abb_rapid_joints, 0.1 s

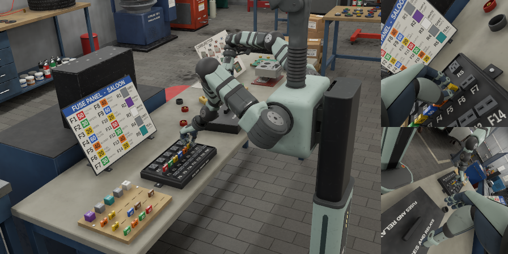R joints 124 40 11 45 4 -96 -125, 519 -427 196, 0 0 -100, -14 99 0, 81, tips 13 -10 103, 18 89 104, 3 90 105, -11 90 102. L joints 123 -13 41 102 47 15 27, 512 -10 52, 7 -1 -100, -99 -9 -6, 2, tips 12 -31 104, 21 -46 106, 5 -47 105, -9 -36 47. Torso joints 720. Base. Camera -356 1321 920, 48 -75 -44, -86 -51 -6
T_ROB_R: MoveAbsJ [123.8,40.0,11.2,45.3,3.8,-95.7,-124.9], vmax, fine, tool0;
T_ROB_R: g_MoveTo 80.6;
T_ROB_R: Set_thumb [12.5,-10.3,103.3];
T_ROB_R: Set_index [17.7,89.0,104.3];
T_ROB_R: Set_middle [3.3,89.6,105.3];
T_ROB_R: Set_ring [-10.5,89.9,102.2];
T_ROB_L: MoveAbsJ [123.5,-13.0,41.3,102.1,46.9,15.1,26.7], vmax, fine, tool0;
T_ROB_L: g_MoveTo 2.4;
T_ROB_L: Set_thumb [12.3,-31.3,104.1];
T_ROB_L: Set_index [20.6,-45.6,105.6];
T_ROB_L: Set_middle [5.2,-46.9,104.9];
T_ROB_L: Set_ring [-8.6,-35.8,46.7];
Set_torso [719.7];
Set_base [0.0,0.0,0.0];

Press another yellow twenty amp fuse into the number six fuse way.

T_ROB_R: MoveAbsJ [123.3,39.8,11.5,44.8,3.8,-95.8,-124.8], vmax, fine, tool0;
T_ROB_L: MoveAbsJ [120.7,-12.5,41.5,101.0,47.9,16.7,25.7], vmax, fine, tool0;
T_ROB_L: g_MoveTo 0.0;
T_ROB_L: Set_thumb [18.3,-66.3,84.1];
T_ROB_L: Set_index [15.6,-26.6,95.7];
T_ROB_L: Set_middle [4.2,-29.9,94.9];
T_ROB_L: Set_ring [-8.6,-35.4,47.0];
Set_torso [720.6];
